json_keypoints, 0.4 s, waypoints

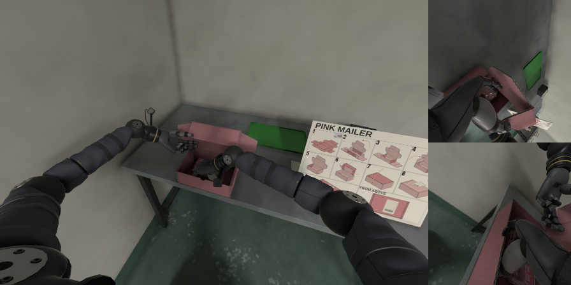R 518 186 17, 6 1 -100, 7 100 1, 77, tips 13 0 124, 24 92 125, 6 92 125, -10 41 64, -22 40 58. L 606 269 162, 21 -98 7, -37 -1 93, 74, tips 10 -3 124, 27 -92 125, 7 -91 126, -10 -40 66, -21 -39 59. Base. Head 17 41. Camera 128 25 599, 73 23 -65, 30 -95 0
{"right": {"points": [511.6, 184.6, 136.4, 514.8, 137.1, 15.9, 521.9, 234.2, 17.2], "thumb": [13.5, -0.4, 123.8], "index": [23.9, 92.3, 125.2], "middle": [6.1, 91.8, 125.1], "ring": [-9.5, 40.7, 64.0], "little": [-21.6, 39.7, 57.8]}, "left": {"points": [581.5, 386.3, 154.1, 589.1, 268.7, 206.2, 623.5, 269.7, 118.8], "thumb": [10.1, -2.7, 124.3], "index": [27.2, -92.4, 125.3], "middle": [6.8, -90.7, 125.6], "ring": [-9.8, -40.3, 65.8], "little": [-21.0, -39.3, 59.2]}, "base": [0.0, 0.0, 0.000], "head": [0.305, 0.709]}

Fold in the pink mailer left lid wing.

{"right": {"points": [512.5, 183.3, 128.2, 515.5, 137.6, 7.5, 522.4, 232.8, 9.3], "thumb": [15.1, 2.0, 124.6], "index": [23.7, 91.3, 125.3], "middle": [6.0, 91.4, 125.2], "ring": [-9.5, 40.7, 64.7], "little": [-20.6, 39.7, 58.9]}, "left": {"points": [584.3, 412.5, 202.8, 598.1, 297.4, 263.1, 620.4, 293.6, 162.6], "thumb": [13.6, 1.0, 124.2], "index": [25.1, -98.4, 124.7], "middle": [6.8, -95.5, 124.6], "ring": [-9.8, -40.4, 65.6], "little": [-21.1, -39.0, 58.6]}}
